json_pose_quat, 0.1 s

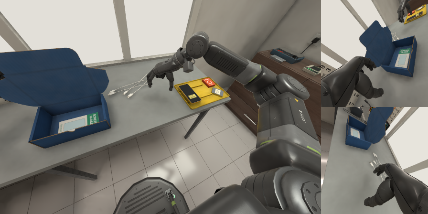R 525 -217 111, 0 0 -100, 58 81 0, 83, tips 15 -2 124, 24 96 125, 6 96 125, -10 40 66, -21 39 59. L 504 363 164, 19 -18 -97, -70 67 -26, 65, tips 15 -7 124, 24 -87 125, 7 -87 125, -10 -41 67, -21 -39 60. Base. Head -24 40. Camera 184 -34 448, 53 -31 -79, -40 -91 9
{"right": {"position": [0.525, -0.217, 0.111], "rotation": [0.000, -0.306, -0.952, 0.001], "gripper": 0.083, "thumb": [0.015, -0.002, 0.124], "index": [0.024, 0.096, 0.125], "middle": [0.006, 0.096, 0.125], "ring": [-0.010, 0.040, 0.066], "little": [-0.021, 0.039, 0.059]}, "left": {"position": [0.504, 0.363, 0.164], "rotation": [0.050, -0.388, 0.912, -0.121], "gripper": 0.065, "thumb": [0.015, -0.007, 0.124], "index": [0.024, -0.087, 0.125], "middle": [0.007, -0.087, 0.125], "ring": [-0.010, -0.041, 0.067], "little": [-0.021, -0.039, 0.060]}, "base": [0.000, 0.000, 0.000], "head": [-0.420, 0.699]}

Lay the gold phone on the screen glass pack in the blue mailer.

{"right": {"position": [0.517, -0.282, 0.105], "rotation": [0.000, -0.214, -0.977, 0.001], "middle": [0.006, 0.097, 0.125]}, "left": {"thumb": [0.015, -0.006, 0.124], "index": [0.023, -0.087, 0.125], "middle": [0.006, -0.087, 0.125], "ring": [-0.010, -0.041, 0.066], "little": [-0.020, -0.039, 0.059]}}
